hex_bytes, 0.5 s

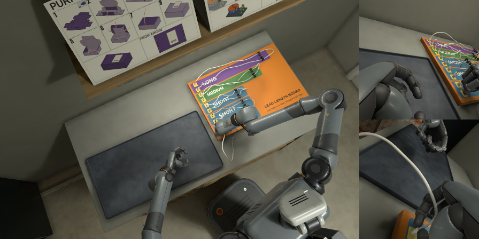R 140 1473 365, -10 100 0, -96 -9 -27, 0, tips 12 35 107, 24 49 110, 6 45 64, -14 43 56. L -36 1420 232, 83 53 19, 33 -20 -92, 9, tips 17 -28 107, 26 -64 109, 6 -43 74, -13 -41 66. Base. Camera 1508, -5 96 29, 100 5 0

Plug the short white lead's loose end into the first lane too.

7EA7E483B800800800FFF800800800800800800800800800800800800800800800800800800E68800800800800800800800800800800800800800800800
